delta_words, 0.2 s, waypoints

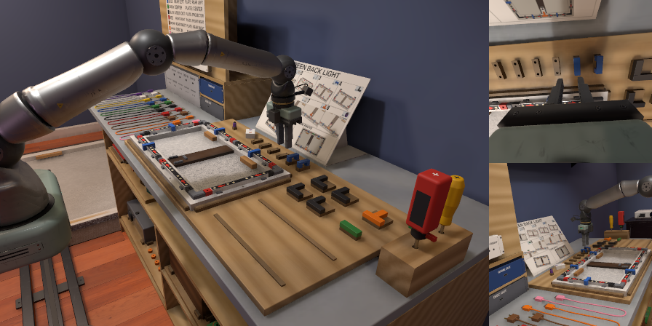R 123 412 995, 8 100 5, 54 0 -84, 28. Camera 502, 0 44 90, 100 0 0

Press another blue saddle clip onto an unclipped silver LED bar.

R right 23 down 6 near 2 tipaway 0 open 1
